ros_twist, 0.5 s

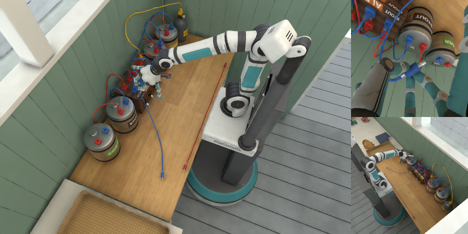R 538 133 380, 55 14 -83, 23 92 31, 13, tips 0 -14 145, 112 -36 129, 8 13 145, -7 13 145, -99 -31 141. Base. Camera 66 807 1395, 20 -48 -86, -93 -38 0

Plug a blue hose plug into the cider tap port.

twist: {linear: {x: 0.057, y: 0.202, z: 0.038}, angular: {x: -0.45, y: -0.70, z: 1.05}}
gripper: {position: 0.019}
thumb: {thumb_x: 0.000, thumb_y: 0.000, thumb_z: 0.000}
index: {index_x: 0.000, index_y: 0.000, index_z: 0.000}
middle: {middle_x: 0.000, middle_y: 0.000, middle_z: 0.000}
ring: {ring_x: 0.000, ring_y: 0.000, ring_z: 0.000}
little: {little_x: 0.000, little_y: 0.000, little_z: 0.000}
cmd_vel: {linear: {x: 0.000, y: 0.000}, angular: {z: 0.000}}
